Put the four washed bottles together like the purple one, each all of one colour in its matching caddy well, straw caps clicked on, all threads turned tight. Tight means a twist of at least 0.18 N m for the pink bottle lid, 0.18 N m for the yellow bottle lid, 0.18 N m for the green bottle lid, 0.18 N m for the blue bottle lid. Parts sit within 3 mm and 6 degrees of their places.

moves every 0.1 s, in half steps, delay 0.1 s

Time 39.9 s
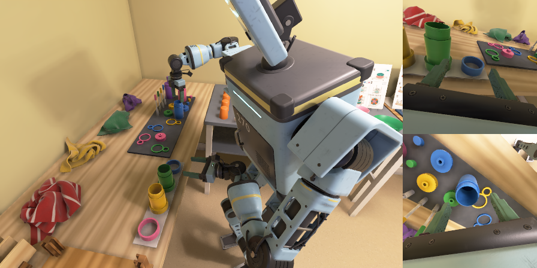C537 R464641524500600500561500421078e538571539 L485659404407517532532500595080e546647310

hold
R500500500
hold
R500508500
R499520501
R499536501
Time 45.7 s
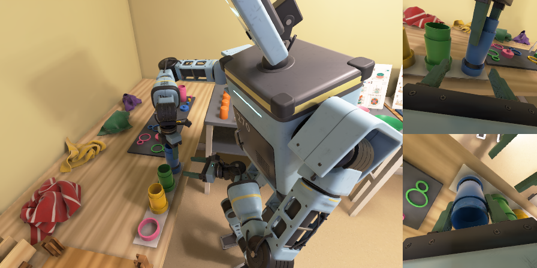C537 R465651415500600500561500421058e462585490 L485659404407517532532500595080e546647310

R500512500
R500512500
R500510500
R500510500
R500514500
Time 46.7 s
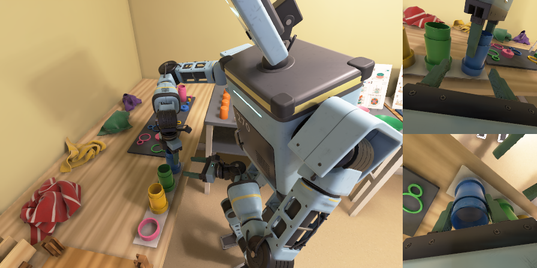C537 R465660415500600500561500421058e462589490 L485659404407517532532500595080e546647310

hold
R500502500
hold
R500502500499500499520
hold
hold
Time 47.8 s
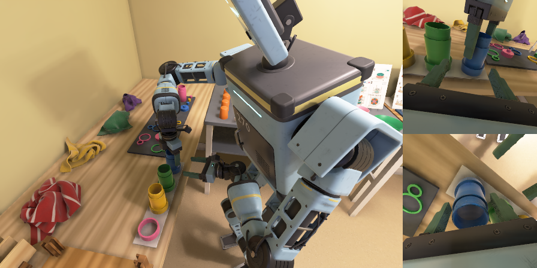C537 R465658415500600500561500421078e462589490 L485659404407517532532500595080e546647310

R499434501
R500440508500502500500
R500458518503506500500e505472517
R500470545503508500500e519474542
R499478574500508500500
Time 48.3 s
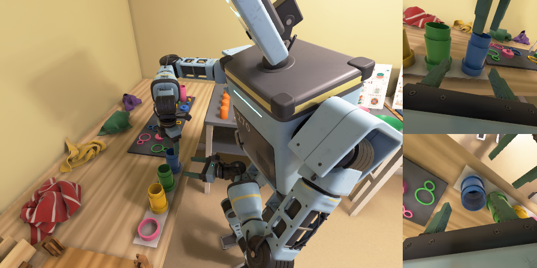C537 R465643420500600500558500419078e464580496 L485659404407517532532500595080e546647310

R499484595500506500500
R499488600500506500500
R499492603500506500500
R500494602500504500500
R499496603501504499500
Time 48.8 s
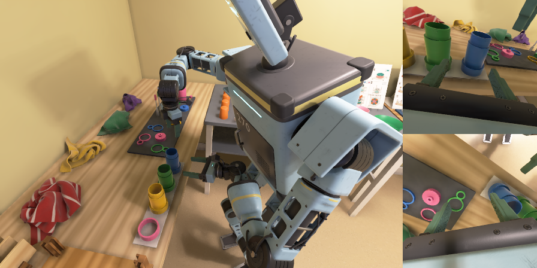C537 R465640445500600499554500416078e480578517 L485659404407517532532500595080e546647310

R499498606501506499500
R500498605500508500500
R499498603501508501500
R499496603503506500500
R499496603501506499500e591496526
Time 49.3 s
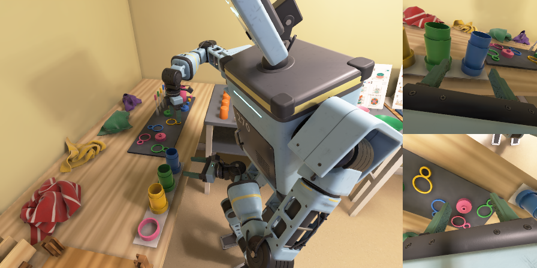C537 R465639474500600500549500413078e509574534 L485659404407517532532500595080e546647310

R499498603500508500500e587500519
R499498606501508501500e577500511
R499498606503506500500
R499498603501506499500
R499496603500508500500
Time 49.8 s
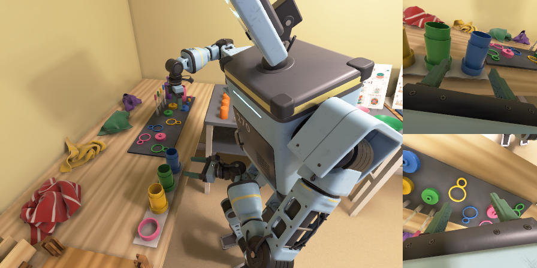C537 R465638506500600499543499410078e534573539 L485659404407517532532500595080e546647310

R499498606501508501500e537498499
R499498606503508500500e527502500
R499496603501506499500e518502500
R499496606500506500500e513500499
R499498606501506501500e503502500
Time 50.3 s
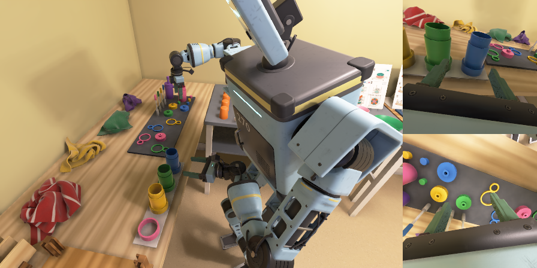C537 R465638535500600499536499407078e541573539 L485659404407518532532500595080e546647310

R499498606503506500500e493502501
R499500603501506499500e484502501
R497502605501506499500e476502500
R497504605503506500500e473506500
R499508598501506501500
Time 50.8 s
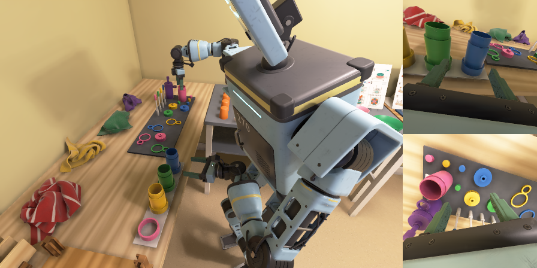C537 R465638565501600499531499405078e536574539 L485659404407517532532500595080e546647310

R498512588501508501500
R498516561503508500500
R497518532503506500500
R496512514
R498502504
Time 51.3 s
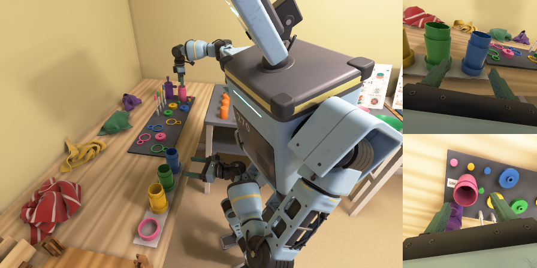C537 R465641579500600500526500403078e530574538 L485659404407517532532500595080e546647310

hold
hold
R503514506
R505530512
R504544510
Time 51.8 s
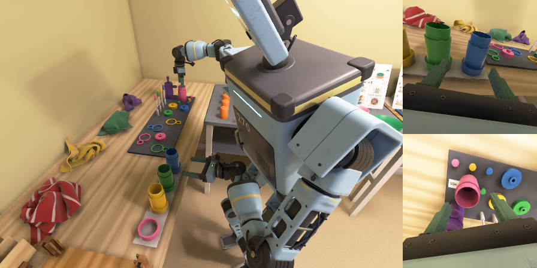C537 R466643580500600500526500403078e529575538 L485659404407517532532500595080e546647310

R503554506
R501554501
R501548499
R500538500
R501526501
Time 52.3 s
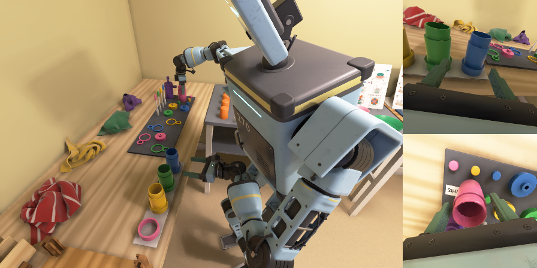C537 R466657581500600500526500403078e525576538 L485659404407517532532500595080e546647310

R501514501
hold
hold
R499498499500500500474
hold
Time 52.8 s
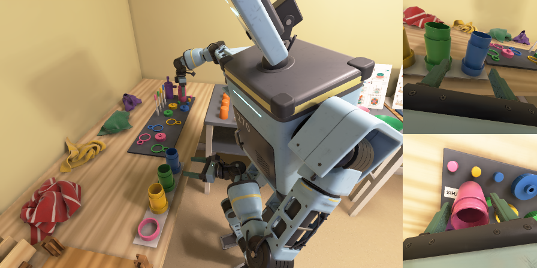C537 R466660581500600500526500403076e523577538 L485659404407517532532500595080e546647310

R500500500
hold
hold
hold
R500484500
R500464494500500500490
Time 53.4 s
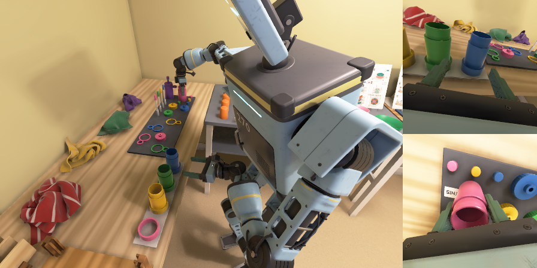C537 R466658581500600501526501403058e524577538 L485659404407517532532500595080e546647310

R497446473
R494432449e545494505
R490436423e544494504
R487450402
R488464387
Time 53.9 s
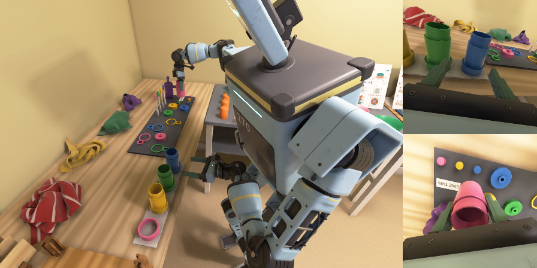C537 R464644568500600501526501403058e533575539 L485659404407517532532500595080e546647310

R488476385
R487484380
R487488380e497502500
R487492380e484506501
R485494379497500500500e473504500
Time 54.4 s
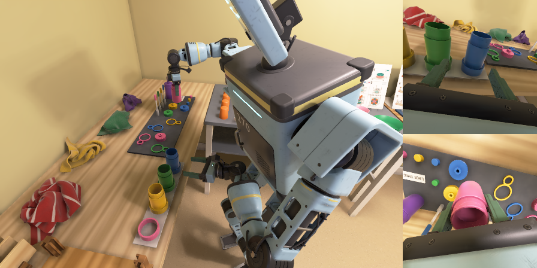C537 R460638536500600501526501403058e537572539 L485659404407517532532500595080e546647310

R485492379e465502500
R487492380e455504498
R486490383e444504494
R487492380
R487492380
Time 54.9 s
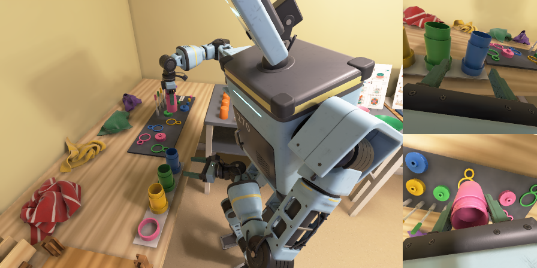C537 R456635499500600501526501403058e522573537 L485659404407517532532500595080e546647310

R486492383
R486492383
R486492383497500500500
R486492383
R487490380
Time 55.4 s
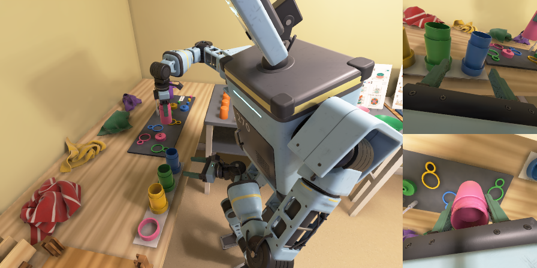C537 R452633467500600500526500403058e497575529 L485659404407517532532500595080e546647310

R486490383e401500435
R486492386e405496424
R485490384e411498419
R486492383e417500411
R485490382e423498402
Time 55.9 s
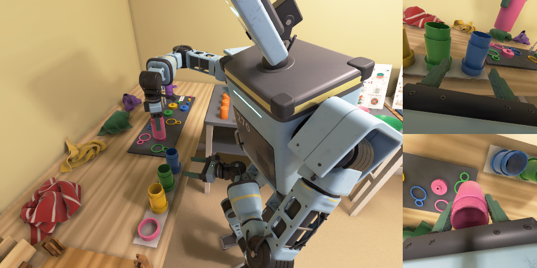C537 R449630437500600500526500403058e476575512 L485659404407517532532500595080e546647310

R486490383e434498400
R486492383e443498395
R488492385e452496393
R491492382e459496389
R492490381e471496387
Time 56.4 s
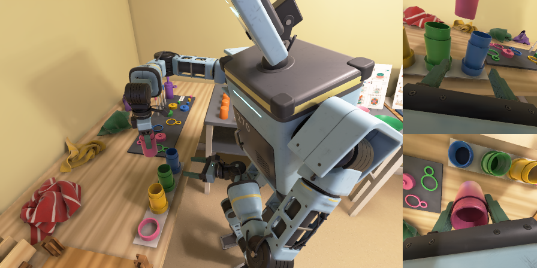C537 R445628401501600500525500403058e456574477 L485659404407517532532500595080e546647310

R494488382e481496386
R498492384e489496386
R503494384e496496385
R508490383e506494384
R517494385e516496386
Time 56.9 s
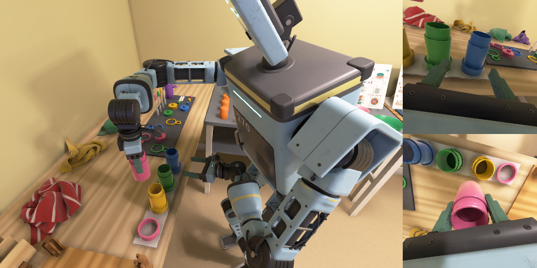C537 R445625371501600500526500403058e453573451 L485659404407517532532500595080e546647310

R524502387e524500389
R525528399e529514401
R523558415e531530415
R514582441e526542442
R507592466
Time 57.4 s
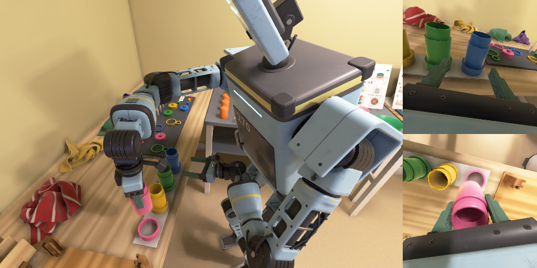C537 R451633344500600500526500403058e460576421 L485659404407517532532500595080e546647310

R504576486
R500556497
R499538501
R500526503
R500512500
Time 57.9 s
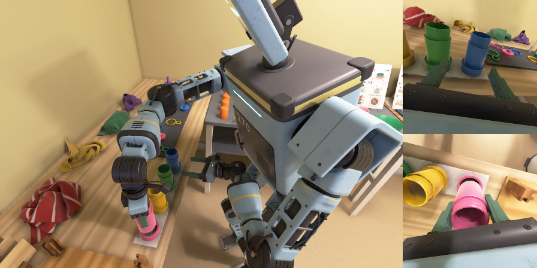C537 R452651341500600500526500403058e464586416 L485659404407517532532500595080e546647310

R500504500
hold
hold
R500508503
R501514501
R501512501
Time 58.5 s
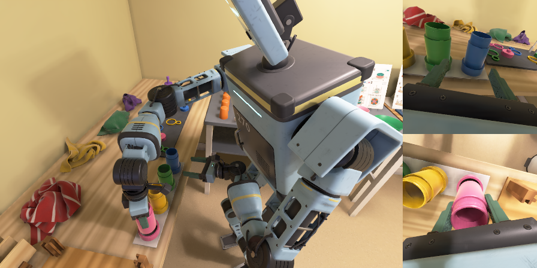C537 R452652341500600500526500403058e464588416 L485659404407517532532500595080e546647310

R500508500
R500510500
R500514500
R500520500
R501528499
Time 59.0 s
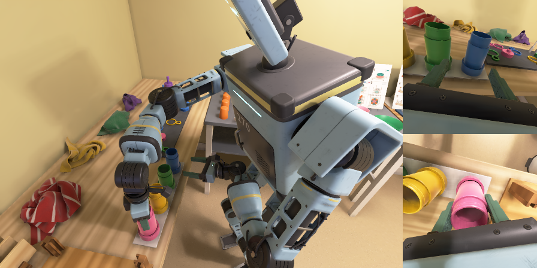C537 R452656341500600500526500403058e465590416 L485659404407517532532500595080e546647310

R501526499
R500516500
R500508500
hold
hold
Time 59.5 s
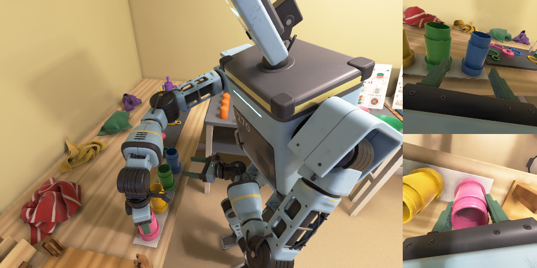C537 R452660341500600500526500403058e466592415 L485659404407517532532500595080e546647310

R501502501500500500520
hold
hold
hold
R500500500
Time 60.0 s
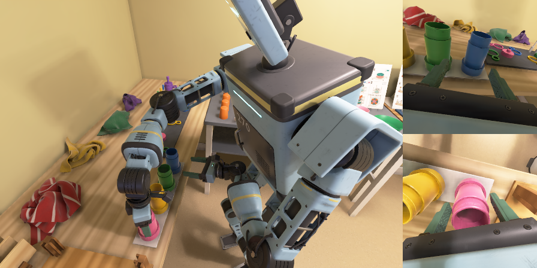C537 R452661341500600500526500403078e466592415 L485659404407517532532500595080e546647310

hold
R500492500
R500476500e494480503
R499456499e491470502
R497436500e490464507
R498436507e487466512
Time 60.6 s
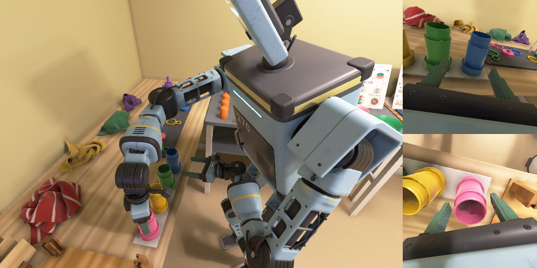C537 R452654341500600500525500403078e464589416 L485659404407517532532500595080e546647310

R493446517e488472519
R485468537e481482539
R473482562e471488564
R466498585500498500500e469498582
R462504596e472500592
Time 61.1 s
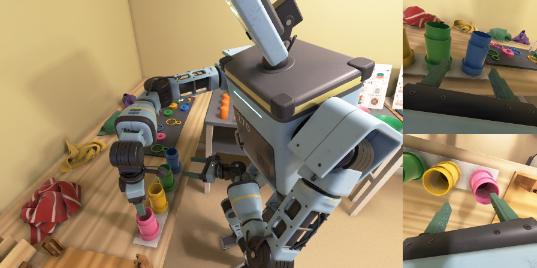C537 R447643354499600500526500403078e457582430 L485659404407517532532500595080e546647310

R464508597e479500594
R468514599500498497500e485504591
R471512599e491502594
R475512601
R480512601
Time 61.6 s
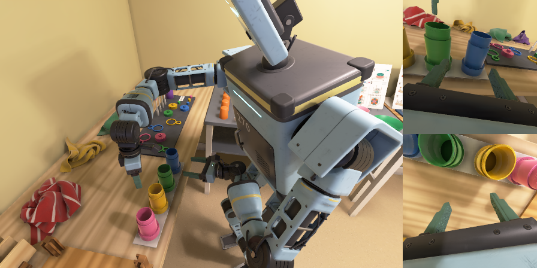C537 R439646379500600499527499404078e454582452 L485659404407518532532500595080e546647310

R485512603500498500500
R489514604
R492512604503498500500e521494589
R494512605e525492588
R496512603e532494587
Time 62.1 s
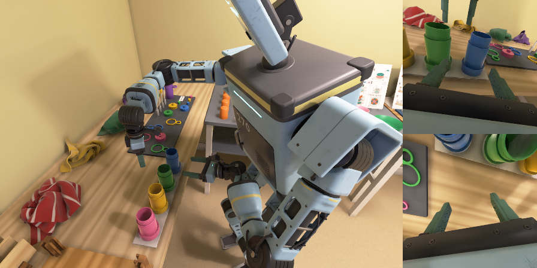C537 R435649411500600500529500404078e458582483 L485659404407517532532500595080e546647310

R497514602
R497510605500498500500
R500514605
R499512603
R500512605
